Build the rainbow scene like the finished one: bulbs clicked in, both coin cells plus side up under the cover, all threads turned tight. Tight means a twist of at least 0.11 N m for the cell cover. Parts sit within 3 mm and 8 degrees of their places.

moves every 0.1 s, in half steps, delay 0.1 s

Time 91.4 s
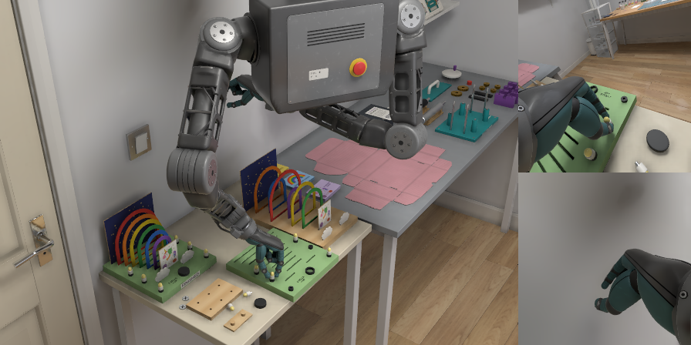C530 R467710729426561527456425549011t515529624i515565626m506544574r490540566e592713662 L498799625505596473402499479003t515466624i516442626m507455563r490457556e455688579

Lt501492498i502509497
Lt500496499i500504499
Lt500501500i500499500
Lt500502500i499497500
Lt500504500i499495500
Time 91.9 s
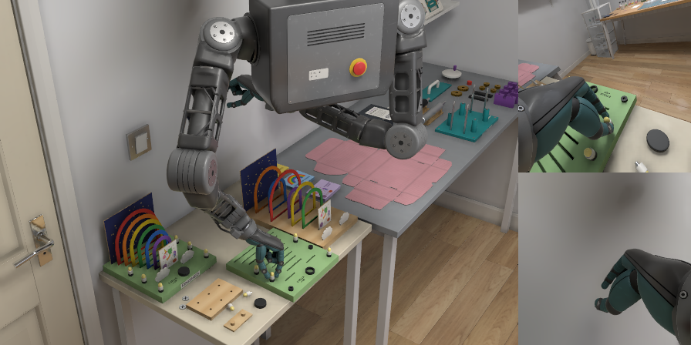C530 R467710729426561527456425549011t515529624i515565626m506544574r490540566e592713662 L498799625505596473402499479004t515467625i516442626m507455562r490457556e455688580

Lt500505500i499493500m500500502r500501503
Lt500503500i500495500m500501507r500502506
Lt500501500i500498499m500501505r501503507
L500498500t500499500m500503505r500501506
L500482500500502500500m500502504r500500504
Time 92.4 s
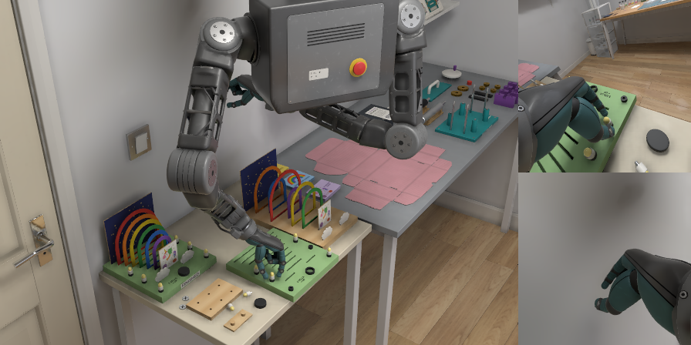C530 R467710729426561527456425549011t515529624i515565626m506544574r490540566e592713662 L498800625505596473402499479012t515472624i515435626m507456568r490459561e455688580

L500458497499506502500r500500503
L495454491497526503500m500500502
L487466484498550506500i500501500m500499502e468502510
L481484479497566507500e470516524
L480494474495572509500e472524531
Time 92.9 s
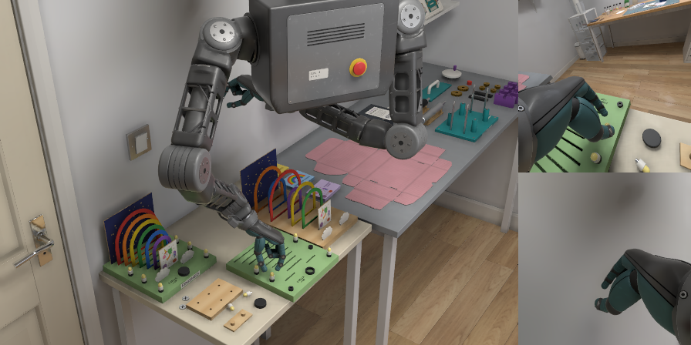C530 R467710729426561527456425549011t515529624i515565626m506544574r490540566e592713662 L496792623498596472400497497010t515471625i515435625m507458572r490460566e450685579

L480500471495572509500m499499501e475526534
L479500472495572509500m499499501e482524532
L480500471495572509500m500499501e487522528
L480500471497572507500e491520526
L478500470497572507500
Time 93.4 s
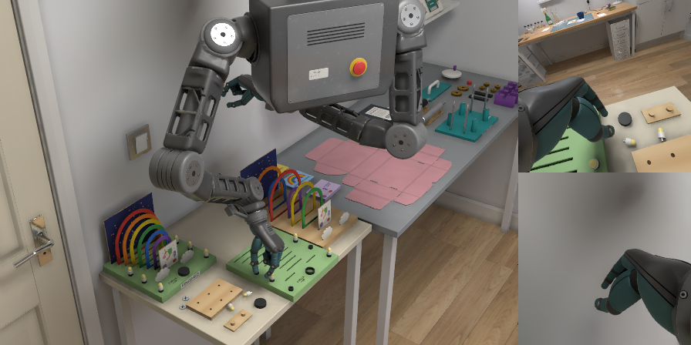C530 R467710729426561528456425549011t515529624i515565626m506544574r490540566e592713662 L490791617474594478418491557010t515471625i515436625m506457574r490460566e445691587

L478500470495570509500
L478502470497570510500
L478500470497572510500
L477500468495572509500
L477500468495570509500
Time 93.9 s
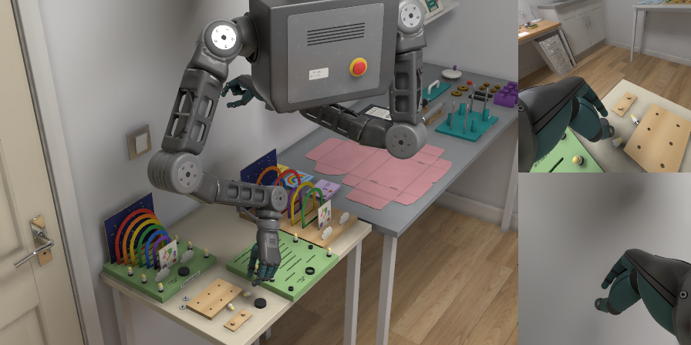C530 R467710729426561527456425549011t515529624i515565626m506544574r490540566e592713662 L484791610458591498470489595010t515471625i515436625m507456574r490460566e443695592

L477502468497570507500e501504506
L475500467497572507500
L475504467495572509500
L476510470497572510500
L477524471498570509500
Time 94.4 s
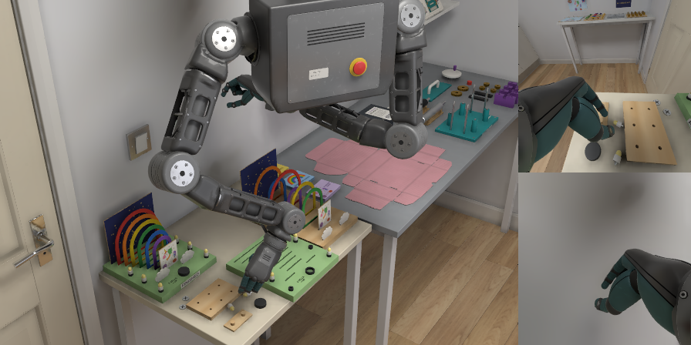C530 R467710729426561527456425549011t515529624i515565626m506544574r490540566e592713662 L478791603458588522533493594010t515471625i515436625m507456574r490460566e442696595

L479540472497570507500
L479554478497566507500
L484558482497558507500
L489542488498538506500
L497518495499516502500
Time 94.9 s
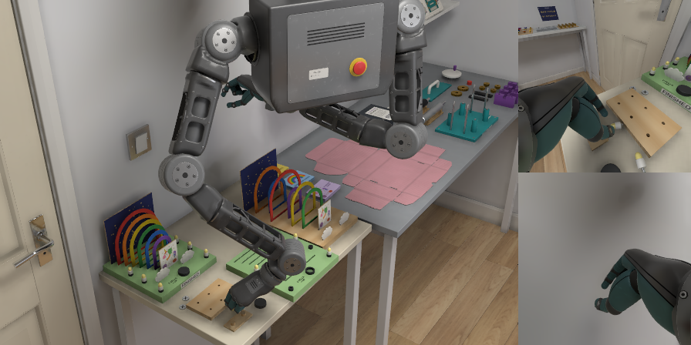C530 R467710729426561527456425549011t515529624i515565626m506544574r490540566e592713662 L473801597471586541581499559010t515471625i515436625m507456574r490460566e446701598

hold
L500500500
hold
L495502509500500500500
L489506520500502500500
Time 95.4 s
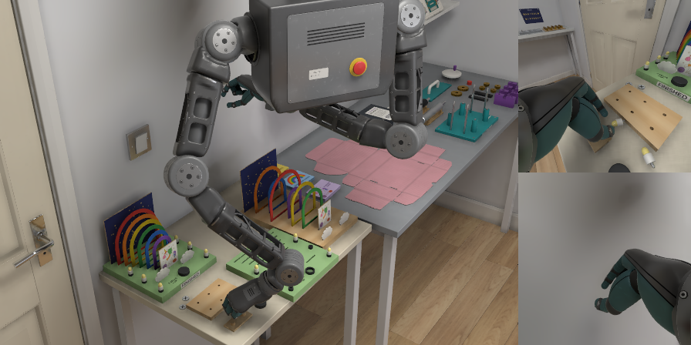C530 R467710729426561527456425549011t515529624i515565626m506544574r490540566e592713662 L473804596474586543585500553010t515471625i515436625m507456574r490460566e448702599

L484510526
L485510524
L492510517
L497512507
L499510502
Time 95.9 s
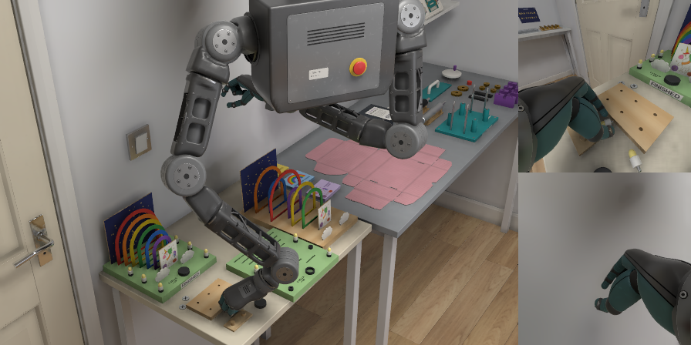C530 R467710729426561527456425549011t515529624i515565626m506544574r490540566e592713662 L470806602474586543585500552010t515471625i515436625m507456574r490460566e446702601

L500506500
hold
Lt499500500
Lt499498500i500501500
Lt499495500i500504500
L499500502
Lt498494500i500504500
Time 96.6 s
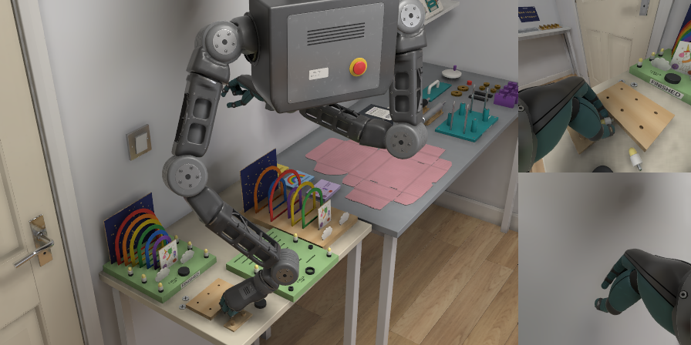C530 R467710729426561527456425549011t515529624i515565626m506544574r490540566e592713662 L470807602474586543585499552007t517469625i515438625m507456574r490460566e447703601

Lt499495499i501504500
Lt499495499i501504500
Lt499497499i500503499
Lt500493498i501507498m500500498r500499498
Li501507497m500500497r500500497
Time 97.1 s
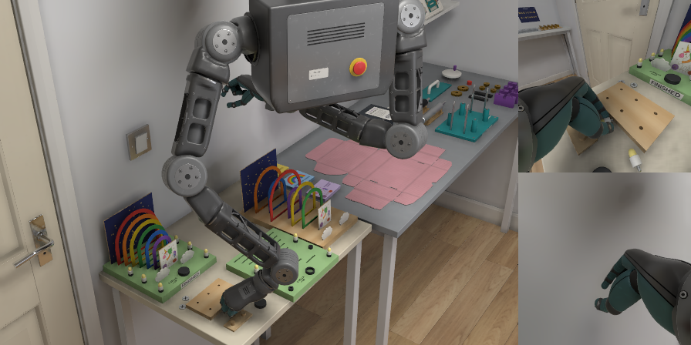C530 R467710729426561527456425549011t515529624i515565626m506544574r490540566e592713662 L470807602474586543585500552002t516465625i516441626m507456574r490460566e447703601

L503488500500500497500t500495499i501504499m500500497r500500497
L503472500501498496500t499496499i500503499m500500497r500500497
L507456501505490481500t500496499m500500497
L515444504511478465500r500499498
L522450508516470449500t501495498i501504498m500500498
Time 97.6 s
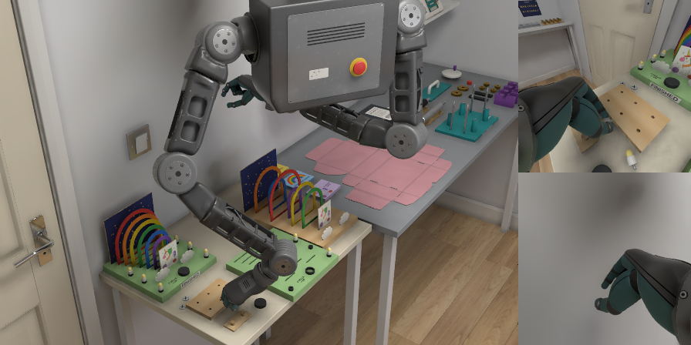C530 R467710729426561527456425549011t515529624i515565626m506544574r490540566e592713662 L471801602480588544582491556002t515465625i516441625m507456569r490459561e441700600

L532470508519464441500t501494498i501505498r500499499
L538490510518462437500i501506498m500500498r500499499
L542498511515462437500t500493498i501507498m500500498r500499498
L541502513510462436500t500492498i501508498m500500497r500499497
L544502512506460435500
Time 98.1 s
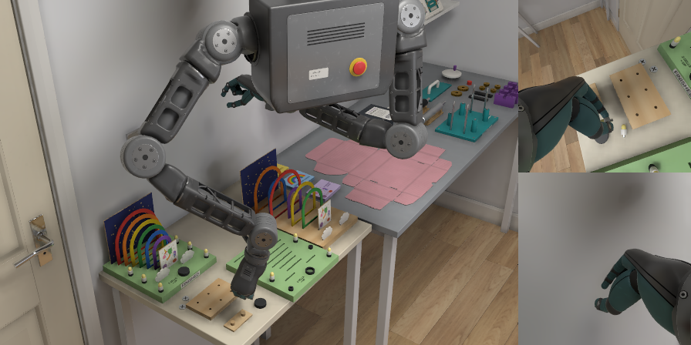C530 R467710729426561527456425549011t515529624i515565626m506544574r490540566e592713662 L481795605509583555544447573002t516465624i516441625m507456566r490458559e424688598

L543502514499460435500t501492498m500499498r500500498
L541504513496462435500m500499498
L541504513492462434500
L542504511487464433500
L543504514483468432500
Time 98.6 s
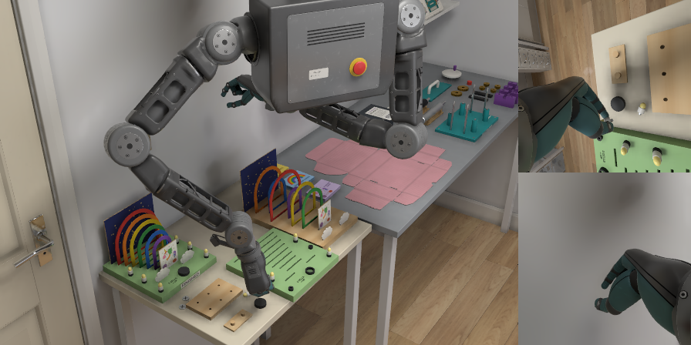C530 R467710729426561527456425549011t515529624i515565626m506544574r490540566e592713662 L494795608534572560482442580002t516464624i516441625m507455563r490458556e415681600

L543506514479470434500
L541506516475474433500
L541506516472476433500
L534516515472480439500
L531526510474484446500
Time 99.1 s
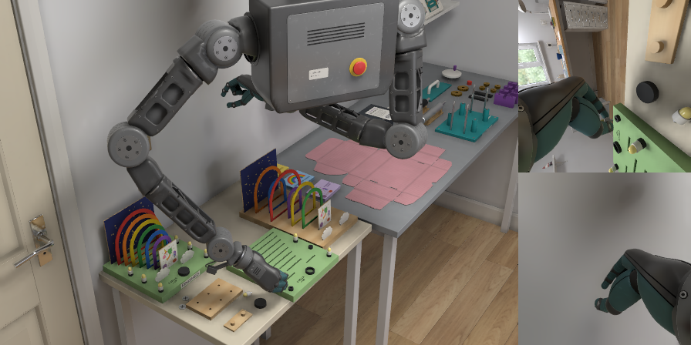C530 R467710729426561528456425549011t515529624i515565626m506544574r490540566e592713662 L506795612557558558439484577002t516464624i516441625m507455563r490458556e413686611

L522522508485490462500
hold
Lt501493498i501507498r500499499
Lt501496499i501504499r500499500
Lt500497499i500503499m500501502r500501502
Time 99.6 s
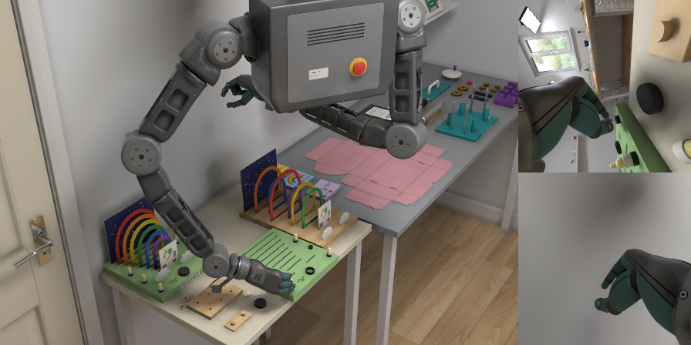C530 R467710729426561527456425549011t515529624i515565626m506544574r490540566e592713662 L509798613566550556433505574002t516464624i516441625m507455563r490457556e419695618

L500504500t500497499m500501503r500501503
L500508500502500501500m500501503r500501503
L502508501m499500503
hold
L499504502
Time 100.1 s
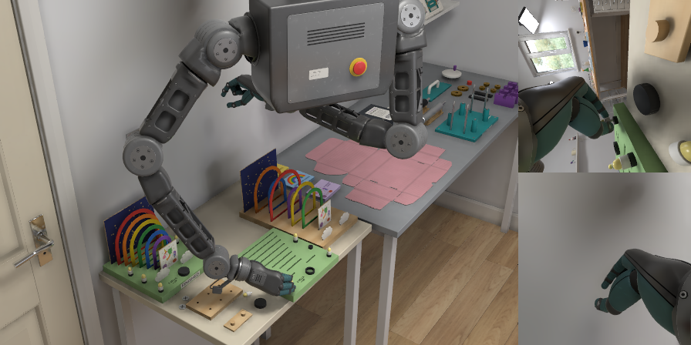C530 R467710729426561527456425549011t515529624i515565626m506544574r490540566e592713662 L510799613565550557433504574002t516465624i516440625m506456567r490458559e420696617

hold
hold
L500502500
hold
L500502500
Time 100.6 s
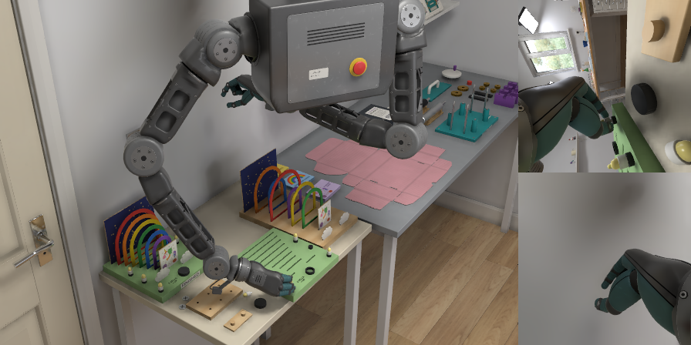C530 R467710729426561527456425549011t515529624i515565626m506544574r490540566e592713662 L509800613565550557433504574002t516465624i516440625m506456568r490458559e421696618

L500504500
hold
L500504500
hold
L500500500
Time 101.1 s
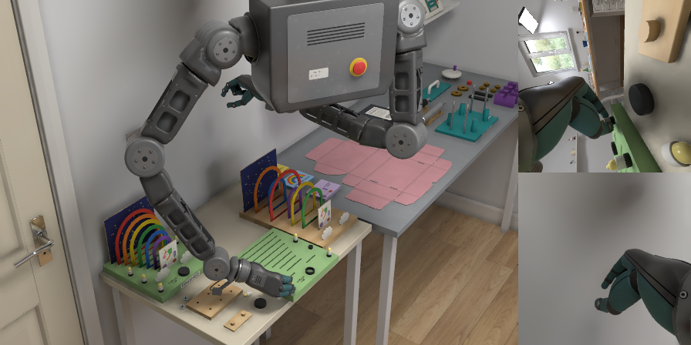C530 R467710729426561527456425549011t515529624i515565626m506544574r490540566e592713662 L509801613565550557433504574002t516465624i516440625m506456568r490458559e421696618

hold
Lt501497499r500501501
Lt500499500i500502500
Lt500501500i500499500r500499500
Lt500503500i500497500r500499499
Lt500504500i500496500
hold
